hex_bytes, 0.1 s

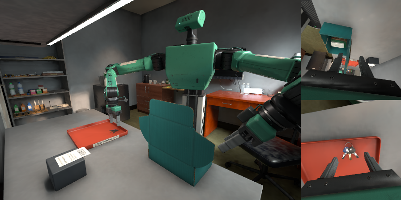R -246 361 868, 0 100 1, 73 0 -68, 72. L 213 213 349, -46 76 45, -70 0 -72, 44. Base. Camera 429, 0 23 97, 100 2 0

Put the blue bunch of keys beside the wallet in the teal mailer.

800800800800800800578800800800800800800986800800800
